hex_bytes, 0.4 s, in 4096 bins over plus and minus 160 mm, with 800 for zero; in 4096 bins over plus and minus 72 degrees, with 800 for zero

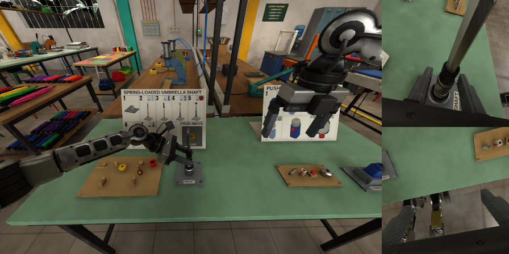R 254 216 271, 0 100 0, 100 0 2, 110. L -5 401 344, 83 55 1, 1 0 -100, 41. Base. Camera 505, 0 59 80, 100 0 0

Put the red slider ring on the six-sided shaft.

8008008008008008000007657EF6EF8047FA7FCA0F800800800
